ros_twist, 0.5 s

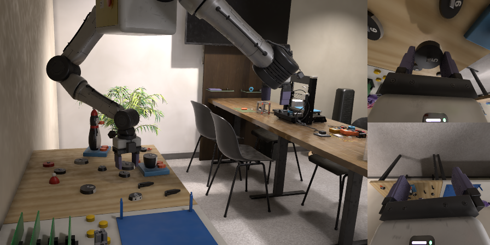R 536 -103 1135, 0 0 -100, 0 -100 0, 94. L 5 81 881, 0 0 -100, 99 12 0, 56. Base. Camera -377 -1110 1323, 45 87 -22, 89 -45 4

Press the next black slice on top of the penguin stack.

right_twist: {linear: {x: 0.000, y: 0.000, z: 0.000}, angular: {x: 0.00, y: 0.00, z: 0.00}}
right_gripper: {position: 0.094}
left_twist: {linear: {x: 0.197, y: 0.140, z: 0.062}, angular: {x: 0.00, y: 0.00, z: -0.30}}
left_gripper: {position: 0.047}
cmd_vel: {linear: {x: 0.000, y: 0.000}, angular: {z: 0.000}}
